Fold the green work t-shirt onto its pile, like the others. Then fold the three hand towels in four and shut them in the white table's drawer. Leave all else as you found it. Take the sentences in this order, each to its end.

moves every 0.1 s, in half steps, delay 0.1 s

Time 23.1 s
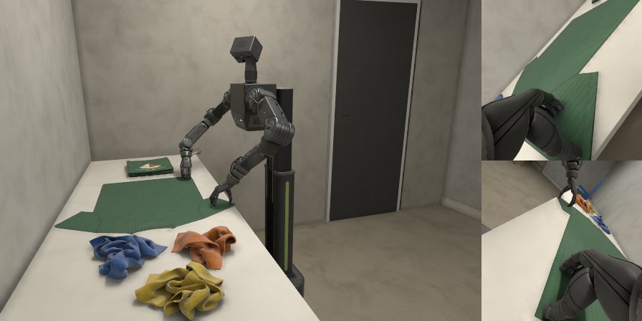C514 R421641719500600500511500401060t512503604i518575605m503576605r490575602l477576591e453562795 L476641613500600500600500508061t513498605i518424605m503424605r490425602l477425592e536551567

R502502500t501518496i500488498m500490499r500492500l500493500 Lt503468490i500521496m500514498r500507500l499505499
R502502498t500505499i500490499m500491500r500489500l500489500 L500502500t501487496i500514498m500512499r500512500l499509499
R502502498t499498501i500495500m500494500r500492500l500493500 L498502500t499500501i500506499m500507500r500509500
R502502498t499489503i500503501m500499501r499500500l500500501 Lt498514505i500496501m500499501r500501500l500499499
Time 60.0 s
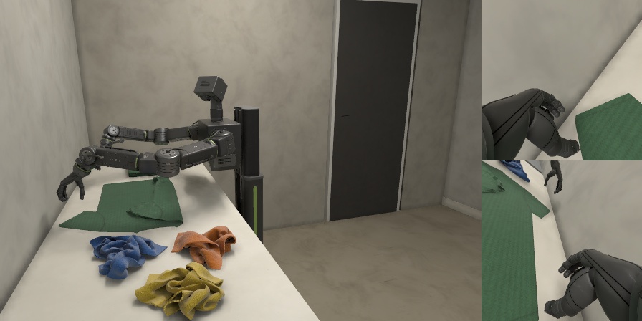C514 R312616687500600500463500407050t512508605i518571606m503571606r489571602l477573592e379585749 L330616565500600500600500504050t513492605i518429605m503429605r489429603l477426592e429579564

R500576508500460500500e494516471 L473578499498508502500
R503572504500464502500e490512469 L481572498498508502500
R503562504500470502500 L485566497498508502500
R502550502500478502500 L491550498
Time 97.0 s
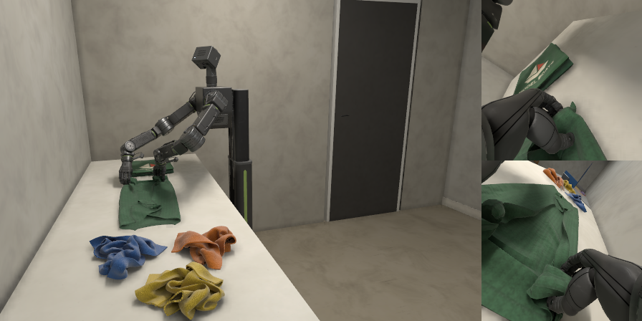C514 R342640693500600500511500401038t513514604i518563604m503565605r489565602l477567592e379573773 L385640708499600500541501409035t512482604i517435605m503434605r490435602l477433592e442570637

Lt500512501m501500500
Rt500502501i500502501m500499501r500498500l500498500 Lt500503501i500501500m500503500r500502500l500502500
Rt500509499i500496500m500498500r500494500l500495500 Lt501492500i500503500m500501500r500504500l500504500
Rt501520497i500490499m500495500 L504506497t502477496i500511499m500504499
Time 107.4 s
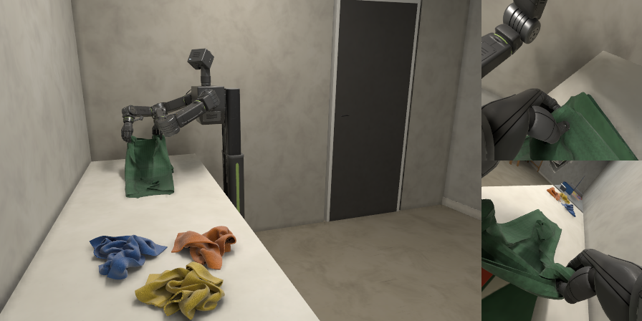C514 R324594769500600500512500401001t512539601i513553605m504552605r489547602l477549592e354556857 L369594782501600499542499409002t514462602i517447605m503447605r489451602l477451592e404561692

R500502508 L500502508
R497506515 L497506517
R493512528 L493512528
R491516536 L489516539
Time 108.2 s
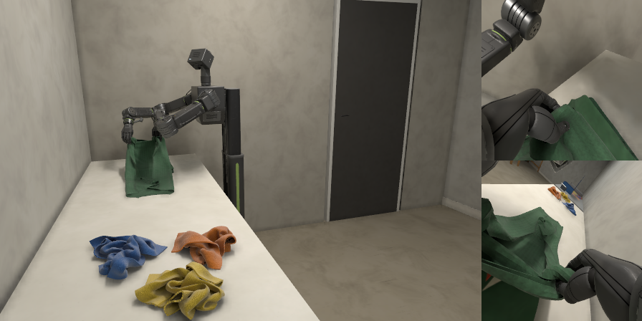C514 R321598776500600500512500401001t512539601i513553605m504552605r489547602l477549592e356557862 L366598790501600499542499409002t514462602i517447605m503447605r489451602l477451592e400564699

R482548546 L483550550
R484554542 L484554546
R485558540 L486558541
R486562535 L486562535
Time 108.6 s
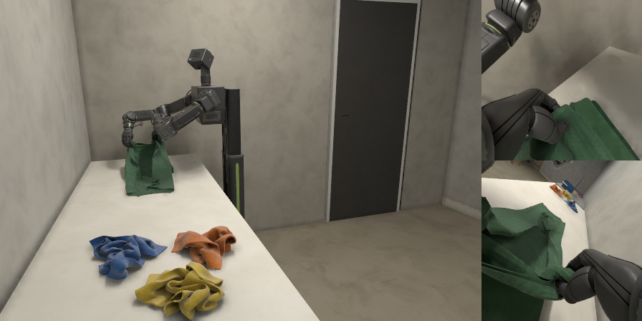C514 R318606784500600500512500401001t512539601i513553605m504552605r489547602l477549592e358560866 L363607799501600499541499409002t514462602i517447605m503447605r489451602l477451592e397569708

R489564529 L488564531
R490564522 L489566527
R493560516 L492560520
R496552511 L495552515
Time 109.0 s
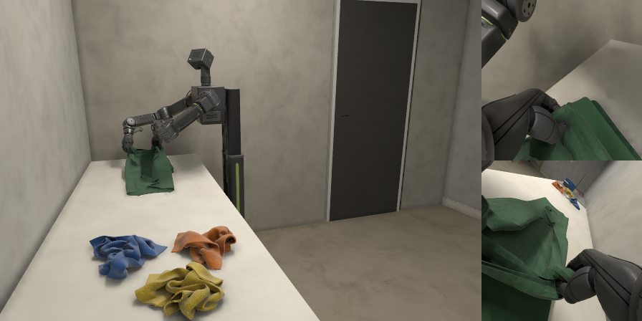C514 R315617790500600500512500401001t512539601i513553605m504552605r489547602l477549592e360564866 L360617804501600499541499409002t514462602i517447605m503447605r489451602l477451592e397574714

R498542509 L498540509
R499530504e500506490 L501532504
R500518502 L500518502
hold
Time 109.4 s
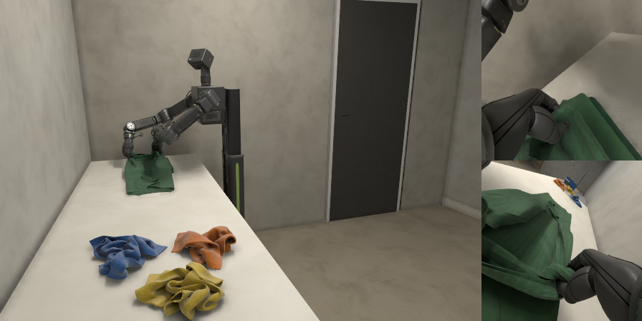C514 R314625791500600500512500401001t512539601i513553605m504552605r489547602l477549592e361567865 L359625806501600499542499409002t514462602i517447605m503447605r489451602l477451592e398577717

hold
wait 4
R504498497 L504498497
hold
hold
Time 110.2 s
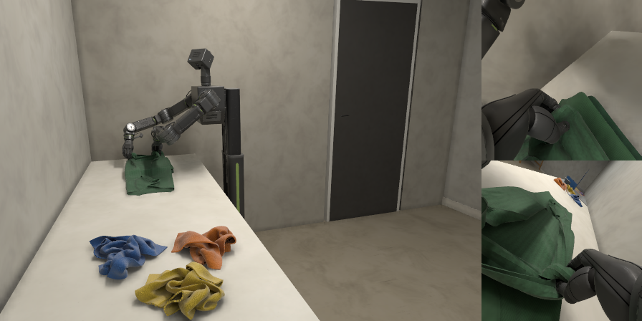C514 R314626791500600500512500401001t512539601i513553605m504552605r489547602l477549592e361567865 L359626806500600500542499409002t514462602i517447605m503447605r489451602l477451592e399577718

hold
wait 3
R502504498 L502504500
R502508498 L504508499
R502512498 L504514499502500502500
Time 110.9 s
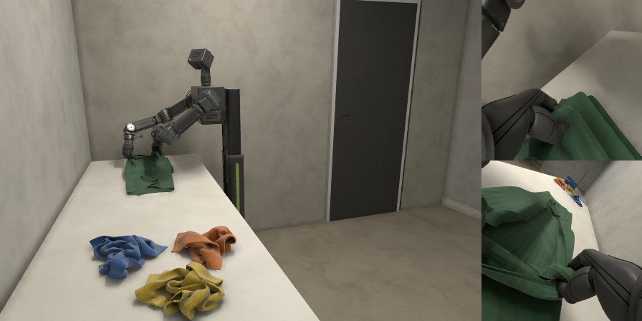C514 R314627791500600500512500401001t512539601i513553605m504552605r489547602l477549592e361567864 L359626806500600500542499409002t514462602i517447605m503447605r489451602l477451592e399577718

R504514499 L506514499
R504514499 L504516499
R504514497 L504514497
R502510498 L504510497
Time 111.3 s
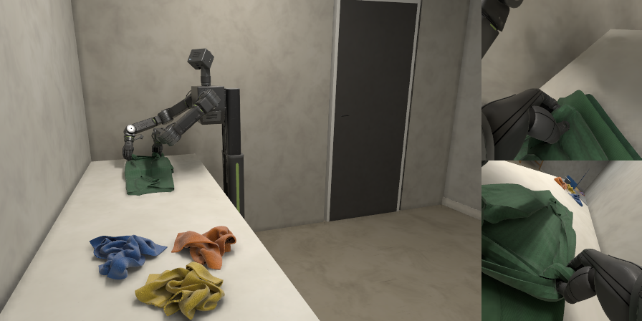C514 R315629791500600500512500401001t512539601i513553605m504552605r489547602l477549592e361568864 L359629806500600501542501409002t514462602i517447605m503447605r489451602l477451592e400579718

hold
hold
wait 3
R502504502t505528482i503479491 L500500502t504471481i500522491
R501504504t505526484i503480492m500490496 L501500504t504472483i500521492m500510496
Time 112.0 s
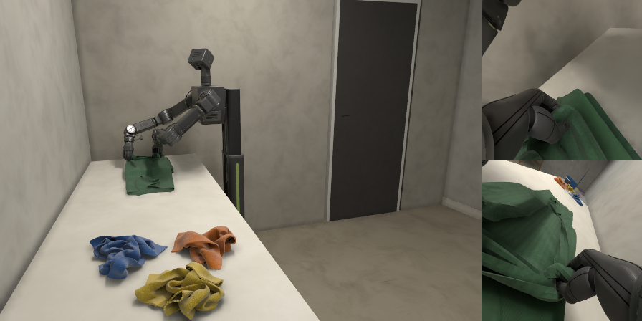C514 R314630791500600500512500401001t512539601i513552605m504552605r489547602l477549592e361569863 L360630806500600501542501409002t514462602i517447605m503447605r489451602l477451592e400579718

R501504506t503518491i502484495m500492497r500501500l500501500 L499500506t503480489i501517494m500508497r501501500
R502506510t499501499i500493498m499497499r500504500l500504500 L499500506t500497499i501507498m500503499r501497500l500496500
Rt499488503i502500500m500501500r500507500l500506500 L500502508t498511502i498499500m501500500r500495500l500494500
R500506510t499487503i501499500m499500500r500505500 L500502508t498511502i499500500l500495500
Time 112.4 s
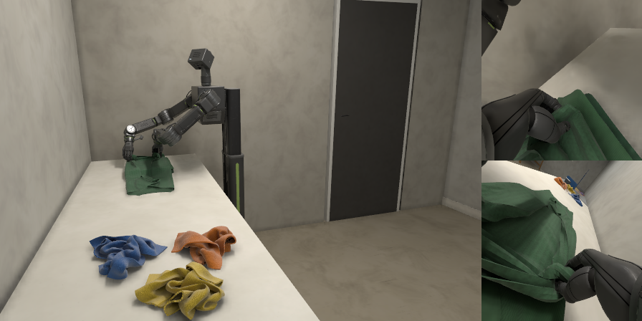C514 R314630791500600499512499401002t514538602i517553605m504552605r489548602l477550592e362569863 L359630807500600501542501409004t515464602i519448606m503447605r489450603l477450592e400579718

R500506512t499483502i501503500m500505500r500507500l500507500 L500502508t498515502i500496500m501496500r500494500l500494500
R502506512502500500500t499489501i501500500m500503500r500502500l500502500 L499500506i500498500m500498500r500498500l500498500
R502506512t499490500i501504499m500508500r500506500l500506500 L499500506t499515501i500494500m500494500r500495500l500494500
R502506510t500499500i501501499m500502500r500502500l500502500 L499500506t499511501i500498500m500498500r500498500l500498500
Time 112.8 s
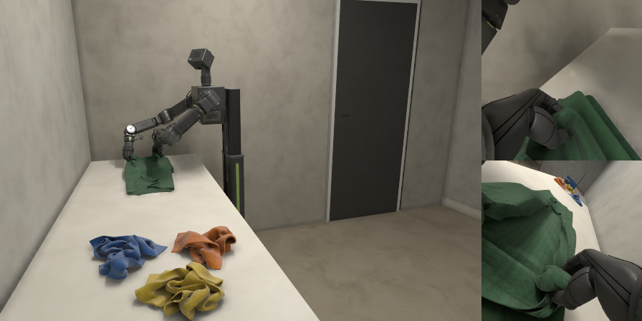C514 R314630792500600499512499401022t513522605i518557606m503555605r489555602l476557592e362569864 L359630808500600501542501409018t513475604i518445606m504444605r489444602l477443592e400579720

R502508510t500496500i501505499m500505500r500507500l500507500 L499502506t500514500i500494500m500494500r500494500l500493500
R502506510502500500500t500499500i500502500r500504500l500504500 L499502504t500509500i500498500m500498500r500498500l500498500
R502506510t500495500i500505500m500507500r500507500l500507500 L501502504t500513499i500494500m500494500r500494500l500493500
R502506510t500497500i500502500m500505500r500503500l501503500 L501502504t500508500i500497500m500497500r500497500l500497500
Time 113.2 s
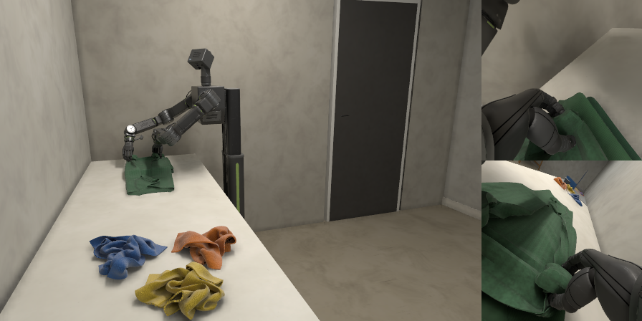C514 R314630794500600499511499401031t512518605i518563605m503561605r489561602l476563592e362569865 L358630810500600500542501409033t512485604i518440606m504440605r489440603l477438592e399579721

R502506508t500494500i500505500m500508500r500506500l501506500 L499502504t501511499i500493500m500494500r500493500l500494500
R502506508t500497500i500502500m500505500r500502500l500502500 L499502506t501509499m500495500l500496499
R502506508t500493500i500506500m501509500r500506500l500505500 L499500506t501510499i500494500m500494500r500494500l500494500
R502506508t500497500i500503501m501506500r500502500l500502500 L499500506500500500500t501509500i500495500m500495500r500495500l500495500
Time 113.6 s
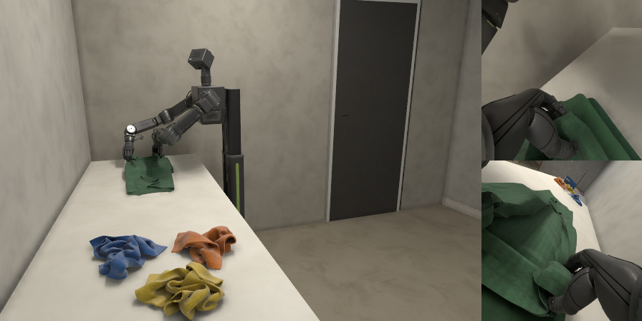C514 R313630795500600499511499401042t512514604i518569605m503567605r489566602l477568592e362569865 L358630811500600500542500409047t512493603i518434606m504434605r489434603l477432592e399579722

R502506508t500493500i500506501m500509500r500506500l500506500 L499500504t501508500i500495500m500495500r500495500l501497500
R501506506t500497500i500504501m500505500r500503500l500503500 L499500504t501507500i500494500m500494500r500494500l501497500
R501508506t500493500i500507500m500509500r500506500l501504499 L501502504t501505500
R501508506t500496500i500505500m500505500l500502499 L501502504t501505500i500495500m500495500r500495500l500496499
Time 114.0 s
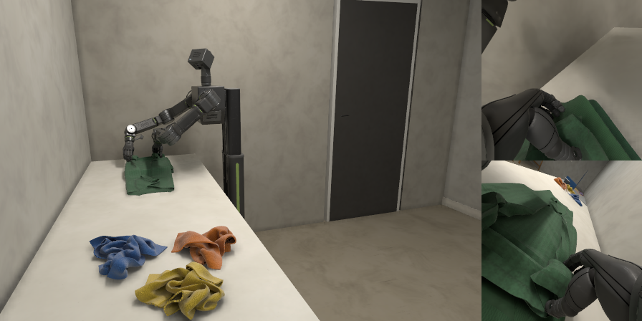C514 R313630797500600499511499401054t512508605i518574605m504575605r489571602l477574592e362569866 L358631812500600500542500409061t512501603i518428606m503427605r489427603l477427592e398579723

R501508506t500493500i500509499m500508499r500506500l500505498 L499500504i500496500m500496500r500496500l500495498
R501508506t501496500l500503499 L499500504t502505500i500495500m500495500r500495500l500494498
R501508506t501494500i500510499m499508500r501506500l500504499 L499500504i500496500m500496500r500496499
R501508506i500509499l500503499 L499502504
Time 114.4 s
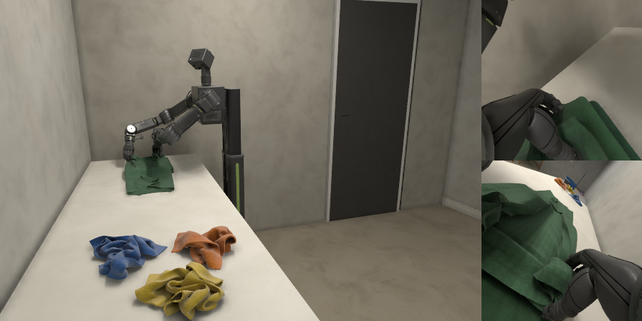C514 R313630798500600499511499401064t512503605i518578605m504581604r489577602l477577591e363569866 L357631813500600500541500409069t512505604i518423606m503423605r489422603l477422591e398579724

Rt500497500m499503501l500503499 Lt501501500l500499500
Rr500501500 Lt501499500
Ri499503499m500498500 L502500500t501497501
R502506498m500497500 Lt501496501
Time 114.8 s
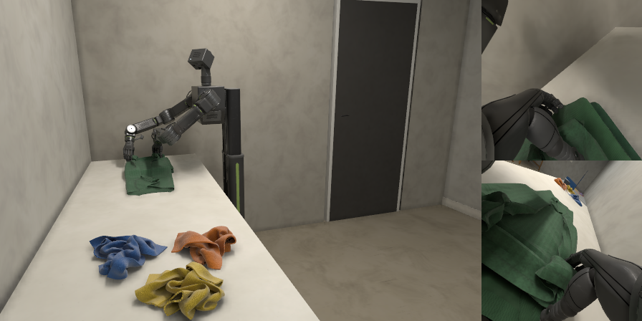C514 R313630799500600499511499401075t513498605i518584605m503587605r490581602l477581589e363569867 L357631814500600500541500409076t513508603i518419606m503419605r489419602l477419589e398579725

Ri499502500m500496501 Lt501495501
Ri500501500 Lt501494501
Rm499496501 Lt501493501
Ri500501500m499495501
Ri499500500m499495500 Lt501494501
Rm500495500 Lt501494501
Ri500499500m500495500 Lt501494501
Lt501493501
